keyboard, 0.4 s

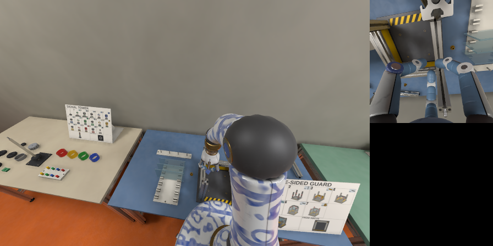R 130 640 342, 3 100 -2, -68 3 73, 19, tips 0 -19 145, 14 8 144, -15 8 144. Base. Camera 854, 0 67 74, 100 0 0

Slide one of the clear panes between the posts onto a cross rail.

> a105 f6 w11 i1 e27 z10
